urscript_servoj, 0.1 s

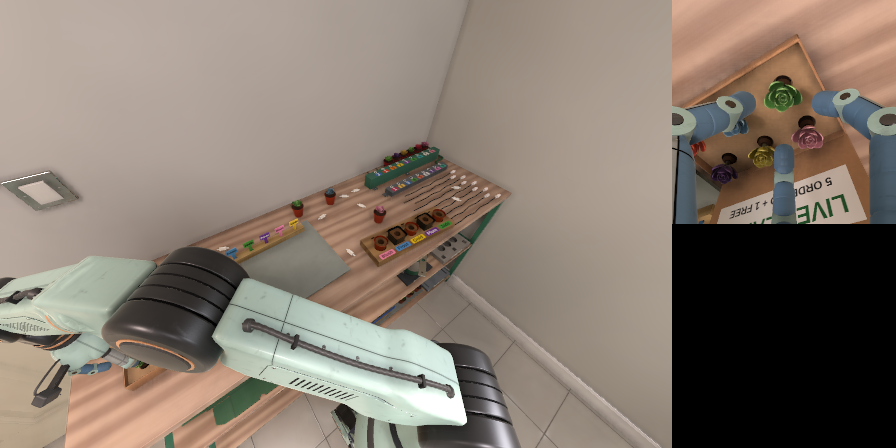R joints -49 52 55 -6 68 17, 424 500 954, 0 0 -100, 83 55 0, 50, tips 0 -33 147, 29 16 147, -29 17 147. Torso joints 283. Base. Head -33 46. Camera 39 166 1535, 58 -38 -72, -55 -84 0
servoj([-0.8549, 0.9148, 0.9549, -0.1032, 1.1844, 0.3034])
rq_move(165)
set_thumb([0.000, -0.033, 0.147])
set_index([0.029, 0.016, 0.147])
set_middle([-0.029, 0.017, 0.147])
set_torso([0.283])
set_base([0.000, 0.000, 0.0000])
set_head([-0.5820, 0.8068])

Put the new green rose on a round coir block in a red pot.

servoj([-0.8499, 0.9405, 0.9713, -0.1046, 1.1428, 0.3031])
rq_move(186)
set_thumb([0.000, -0.029, 0.145])
set_index([0.024, 0.014, 0.145])
set_middle([-0.024, 0.014, 0.145])
set_base([0.000, 0.000, -0.0001])
